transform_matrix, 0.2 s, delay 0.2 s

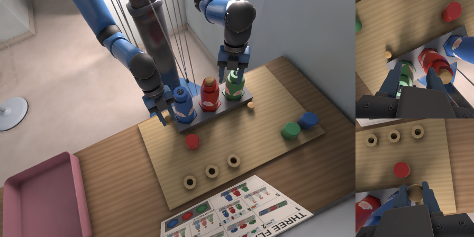R 497 -141 213, 40 1 -92, 3 -100 0, 30. L 479 123 254, 14 -11 -98, -60 -80 1, 51. Base. Camera 824 -145 829, -45 5 -89, 40 90 -15
right matrix: 0.918 0.029 0.397 0.497 0.027 -1.000 0.009 -0.141 0.397 0.003 -0.918 0.213; gripper: 0.030
left matrix: 0.788 -0.600 0.140 0.479 -0.590 -0.800 -0.111 0.123 0.178 0.005 -0.984 0.254; gripper: 0.051
base: 0.000 0.000 0.000

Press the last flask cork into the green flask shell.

right matrix: 0.919 0.029 0.392 0.456 0.027 -1.000 0.010 -0.091 0.392 0.002 -0.920 0.289; gripper: 0.018
left matrix: 0.846 -0.526 0.089 0.524 -0.522 -0.850 -0.061 0.194 0.108 0.005 -0.994 0.171
